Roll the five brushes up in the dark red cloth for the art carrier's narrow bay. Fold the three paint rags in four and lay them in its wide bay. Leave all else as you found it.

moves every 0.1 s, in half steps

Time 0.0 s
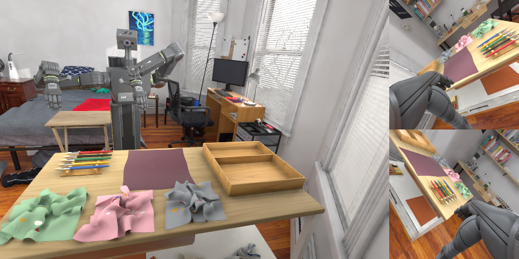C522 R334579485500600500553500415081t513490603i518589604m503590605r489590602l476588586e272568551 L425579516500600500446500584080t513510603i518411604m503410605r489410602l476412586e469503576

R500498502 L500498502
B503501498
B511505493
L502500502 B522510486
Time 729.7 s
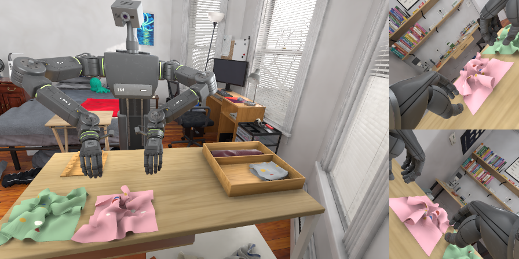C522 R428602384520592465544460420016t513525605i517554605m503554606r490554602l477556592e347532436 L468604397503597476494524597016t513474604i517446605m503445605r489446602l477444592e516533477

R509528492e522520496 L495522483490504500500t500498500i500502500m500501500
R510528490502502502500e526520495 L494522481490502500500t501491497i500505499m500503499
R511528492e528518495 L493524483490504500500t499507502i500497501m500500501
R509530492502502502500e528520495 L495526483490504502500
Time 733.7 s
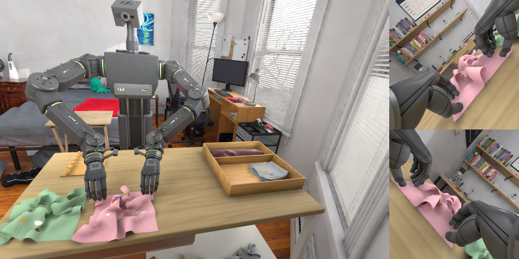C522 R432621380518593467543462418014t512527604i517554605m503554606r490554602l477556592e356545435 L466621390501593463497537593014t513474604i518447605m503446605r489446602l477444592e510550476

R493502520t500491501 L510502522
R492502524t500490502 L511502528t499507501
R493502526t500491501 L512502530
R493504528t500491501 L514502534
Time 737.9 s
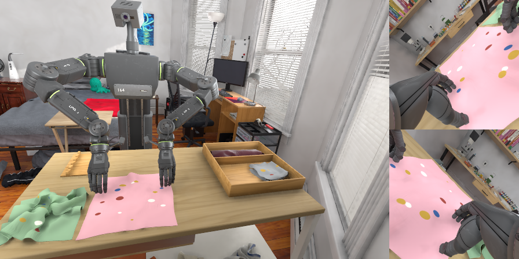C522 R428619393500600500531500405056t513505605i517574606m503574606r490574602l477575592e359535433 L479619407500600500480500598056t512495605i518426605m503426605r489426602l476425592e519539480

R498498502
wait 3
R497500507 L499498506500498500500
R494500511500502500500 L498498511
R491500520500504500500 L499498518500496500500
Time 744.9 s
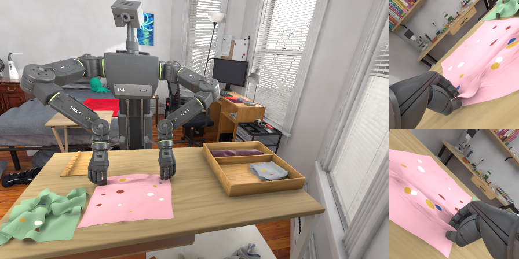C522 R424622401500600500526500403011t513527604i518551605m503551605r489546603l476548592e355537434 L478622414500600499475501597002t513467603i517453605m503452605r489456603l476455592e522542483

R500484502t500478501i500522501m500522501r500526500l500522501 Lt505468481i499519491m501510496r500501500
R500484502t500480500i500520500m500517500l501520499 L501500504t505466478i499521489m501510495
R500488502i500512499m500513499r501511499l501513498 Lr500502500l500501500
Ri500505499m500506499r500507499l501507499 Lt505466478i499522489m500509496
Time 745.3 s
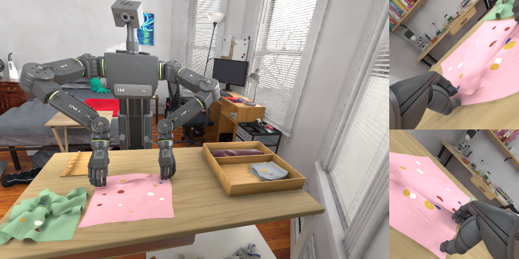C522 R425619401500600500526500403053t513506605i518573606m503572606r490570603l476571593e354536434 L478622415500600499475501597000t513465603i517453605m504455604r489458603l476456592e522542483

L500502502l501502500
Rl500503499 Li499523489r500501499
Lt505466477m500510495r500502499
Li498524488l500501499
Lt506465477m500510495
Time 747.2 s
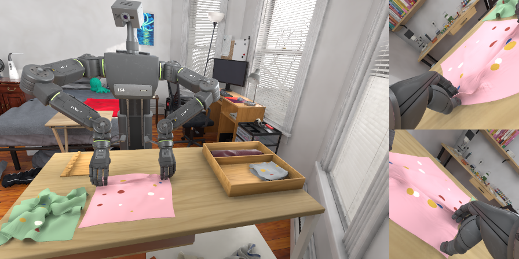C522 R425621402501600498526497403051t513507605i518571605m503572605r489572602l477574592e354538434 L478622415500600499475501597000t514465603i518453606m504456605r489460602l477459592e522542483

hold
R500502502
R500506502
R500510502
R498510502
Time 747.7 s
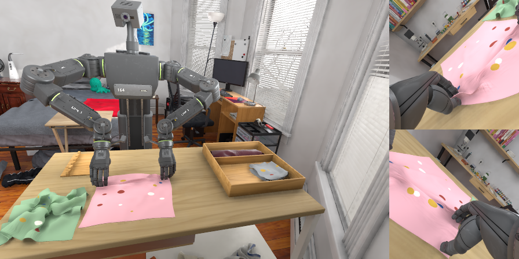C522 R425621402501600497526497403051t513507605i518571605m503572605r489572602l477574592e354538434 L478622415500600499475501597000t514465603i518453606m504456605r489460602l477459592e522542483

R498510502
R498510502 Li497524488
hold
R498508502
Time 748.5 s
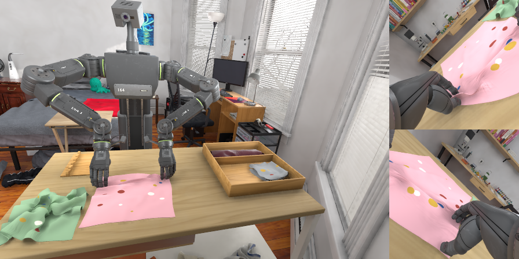C522 R425622402501600498526498403052t513507604i518571605m503572605r489572602l477574592e354539434 L478622415500600499475501597000t513465603i518454606m501457604r489461602l477459592e522542483

R498504502
hold
Rt500499500 Li497525487
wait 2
Rt500504500i500497500m500497500r500497500l500496500
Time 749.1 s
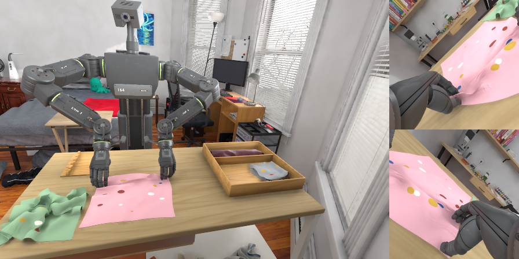C522 R425622402501600498526498403051t513507604i518571605m503572605r489572602l477574592e354539434 L478622415500600499475501597000t514465603i519454606m505457604r489461602l477460592e522542483

Rt500509500i500491500m500491500r500491500l500491500
R500506502t500513500i500488500m500488500r500488500l500488500
Rt500513500i500488500m500488500r500488500l500488500
R500506500t500511500i500494500m500495500r500495500l500495500
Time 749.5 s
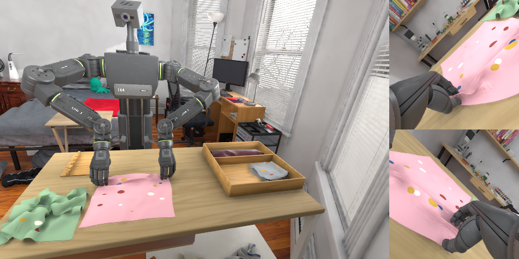C522 R425622403501600498526498403033t512515604i518560606m503560605r489560602l477561592e354539434 L478622415500600499475501597000t514465603i519453606m505457604r489461602l477460592e522542483

Rt501509500i500495500m500495500r500495500l500496500
Rt502515497i500491498m500495499r500493500l500494500
R498504500t504530489i499482494m500490497r500492500l500493500
Rt505535483i499479491m500488495r500493500l500493500
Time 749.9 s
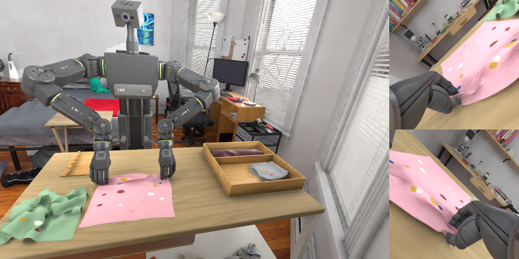C522 R425622402500600498526498403008t513530602i517549604m503553604r489553602l477554592e354539434 L478622415500600499475501597000t514465603i519454606m505457604r489461602l477460592e522542483

Rt503521490i500487495m500491497r500495500l500495500
R500502500t502509497i500491498m500495500r500495500l500495500
R500504500t501504499i500493499m501497500
Rt500501501i499495499r500496500l500496500
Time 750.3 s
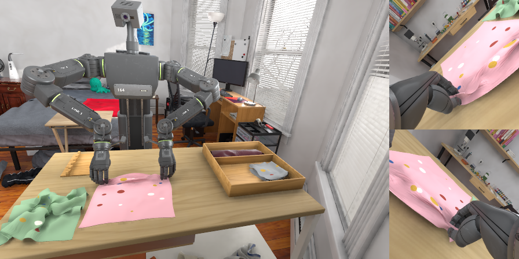C522 R425622402501600497526497403001t513535601i517547604m503549604r489546602l477548592e354539434 L478622415500600499475501597000t514465603i519454606m505457604r489461602l477460592e522542483

R498506502t500499501i500495499m500497500r500496500l500496500
Rt500497502i500497500m500498500
Rt500497501
Rt500497501m500499500r500499500l500499500
Rt500497501i501499500r500499500l500499500
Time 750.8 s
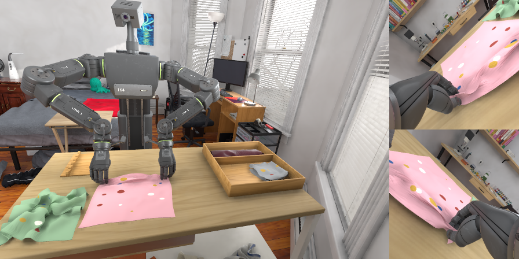C522 R425622402501600497526497403003t513530603i517545605m503548605r489542602l477544592e354539434 L478622415500600499475501597000t514465603i519454606m505457604r489461602l477460592e522542483

Rt500497501
R498504502t500497501
Rt500497501i500501500
Rt500497501
R500506502t500497501
Ri500501501
hold
Rm500500501
Rt500497501
Ri500501500
R500500500m500499500r500499500l500499500
R500500502t501508498i500495499m500497499
R498502502t502522491i499488495m500493497
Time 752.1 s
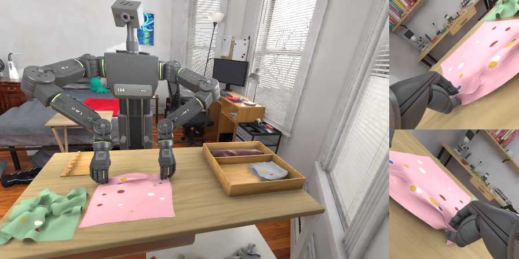C522 R425622402501600497526497403003t513529603i518544605m503547605r489541602l477543592e354539434 L478622415500600499475501597000t514465603i519454606m505457604r489461602l477460592e522542483

R499504504t505533481i499481490m501490495
Rt505535479i498480489m501489495r500499500l500499500
hold
Rt505534479i499479489m500488495r500499500l500499500
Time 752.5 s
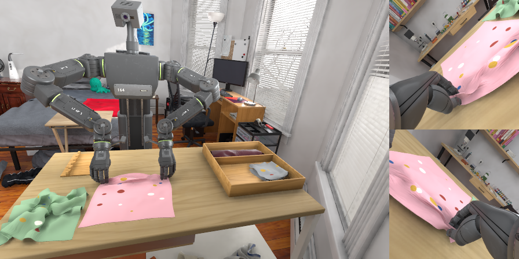C522 R425622402501600497526497403000t513532603i518544605m505546605r489540602l477541592e354539435 L478622415500600499475501597000t514465603i519454606m505457604r489461602l477460592e522542483

Rt505535478i498478488m500487494r500498500l500498500
Ri498477488
hold
Ri498477488m500487494
Rt505536477i498477488
Ri498476488m501487494
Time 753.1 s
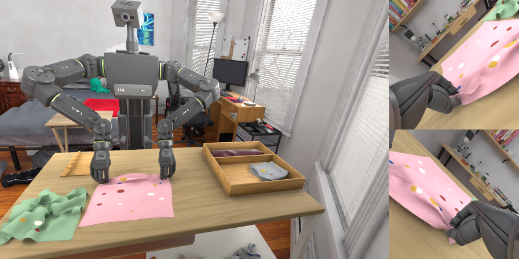C522 R425622402501600497526497403000t513531603i517543605m501544605r489538602l477540592e354539434 L478622415500600499475501597000t514465603i519454606m505457604r489461602l477460592e522542483

Rt506537477m503487494
Rt506538476i498476487
Rm502487493
R498504502t506539476m503486493 L500502502
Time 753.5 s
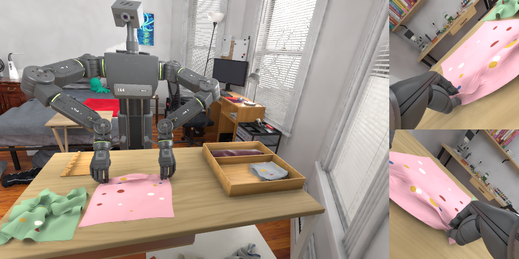C522 R425622402501600497526497403000t513531604i517542606m503544606r489538602l477540592e354539434 L478622415500600499475501597000t514465603i519454606m505457604r489461602l477460592e522542483

R498502502 L500500502
R500498502 L500496502
R500490502t506540475i497475486 L500488502502498502500
R500482502 L501480504
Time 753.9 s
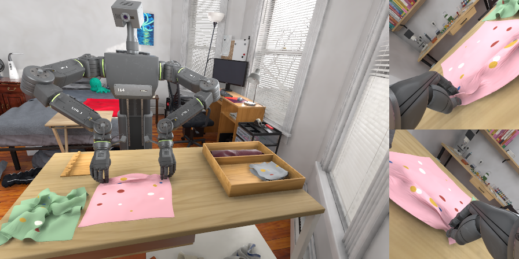C522 R425621402501600498526498403000t513531604i518543606m501543606r489538602l477540592e354539434 L478621415500600500475500597000t514465603i519453606m505457604r489461602l477460592e522541483

R500474502m503486492 L499474504
R500468502 L499470504
R500464502502500502500 L501464504
R502458502 L503460506
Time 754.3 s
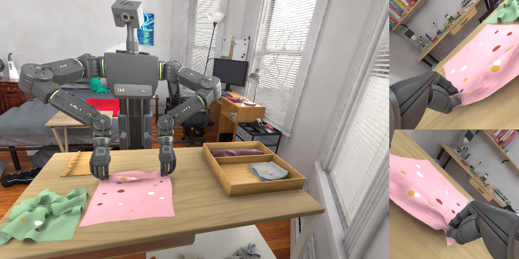C522 R425617402500600498526498403000t513531604i518543606m503544606r489538602l477540592e353536434 L478617415500600500474500597000t514465603i519453606m505457604r489461602l477460592e523539484

R503452504e500468498 L503452507
R503448506e500466498 L504448509
R503446506502500500500e496462499 L504446509
R503450506 L504450509
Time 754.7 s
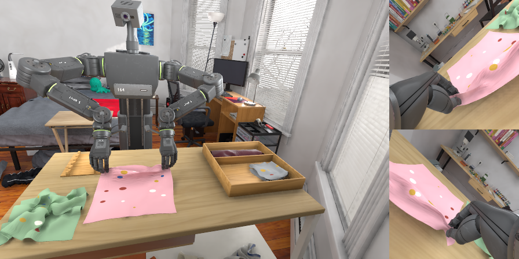C522 R426609403500600499526499403000t513531604i518543606m503544606r489538602l477540592e352531434 L479609416500600500474500597000t514465603i519453606m505457604r489461602l477460592e526534485

R503458506 L503458507
R501470504 L503468506
R500482502
Le497490496
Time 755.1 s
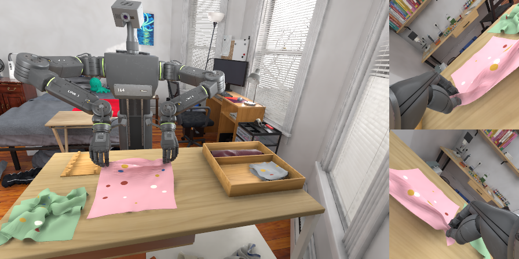C522 R426603403500600500526499403000t513531604i518543606m503544606r489538602l477540592e351527434 L480603417500600500474500597000t514465603i519453606m505457604r489461602l477460592e527532487

hold
hold
hold
hold
R499492504 L501490504
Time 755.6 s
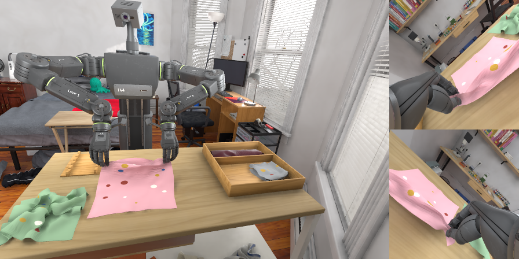C522 R426603403500600500526500403000t513531604i518543606m503544606r489538602l477540592e351527434 L480603417500600500474499597000t514465603i519453606m505457604r489461602l477460592e527530487

R499482506 L501482506
R501466508 L501466508
R504454509 L502454512
R504442511 L503442516
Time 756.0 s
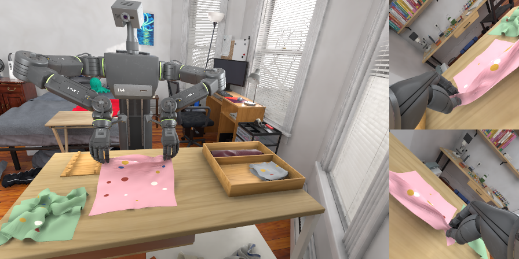C522 R427599404500600500526500403000t513531604i518543606m503544606r489538602l477540592e350525435 L480599418500600500474500597000t514465603i519453606m505457604r489461602l477460592e528528488

R505434515e501458504 L505434517
R505432515e499458504 L505432517
R503434516 L505434517
R503438516 L505438517
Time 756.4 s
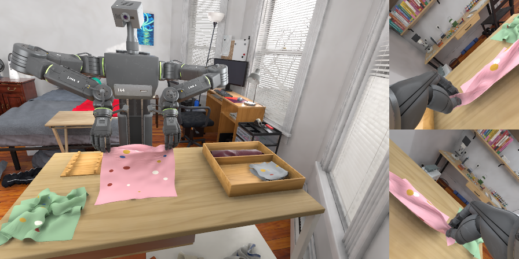C522 R428588406500600499526499403000t513531604i518543606m503544606r489538602l477540592e350518435 L481588420500600500474500597000t514465603i519453606m505457604r489461602l477460592e531523491

R501442518 L501440518
R501442518 L502442520e507468517
R502442520 L502442520
R502442520e499464508 L502444520
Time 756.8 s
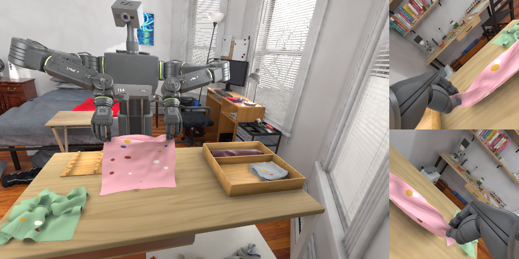C522 R428579409500600499526499403000t513531604i518543606m503544606r489538602l477540592e348514436 L482579423500600500474500597000t514465603i519453606m505457604r489461602l477460592e532518495

R500446522e500456510 L502446520
R500450520e506446513 L500450520
R500454520 L500454520
R499458518 L501458518
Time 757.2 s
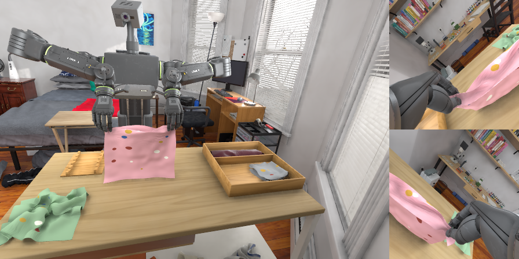C522 R428570412500600499526499403000t513531604i518543606m503544606r489538602l477540592e348506438 L482570426500600500474500597000t514465603i519453606m505457604r489461602l477460592e534514498

R499460518e502464512 L499460518e503474514
R499462516e505460513 L499462516e498468513
R499464516e505458515 L499464518e498464513
R497468517 L499468518e499468514
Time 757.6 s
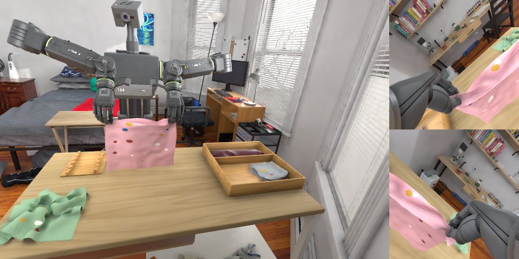C522 R428564414500600499526499403000t513531604i518543606m503544606r489538602l477540592e348500441 L482564429500600500474500597000t514465603i519453606m505457604r489461602l477460592e534510500

R499472516 L499472516e496472511
R498478513 L498478513e496476509
R498484509 L498484509e495478505
hold
